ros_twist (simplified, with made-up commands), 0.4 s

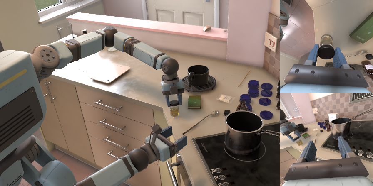R 644 268 136, 42 91 0, 91 -42 0, 66. L 503 569 63, 11 -15 -98, 83 56 0, 43. Camera 994 -487 833, -46 72 -52, 87 47 -11

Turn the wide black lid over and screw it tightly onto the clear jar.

right_twist: {linear: {x: 0.000, y: 0.000, z: 0.000}, angular: {x: 0.00, y: 0.00, z: 0.00}}
right_gripper: {position: 0.066}
left_twist: {linear: {x: 0.004, y: -0.006, z: -0.009}, angular: {x: 0.00, y: 0.00, z: 0.00}}
left_gripper: {position: 0.035}
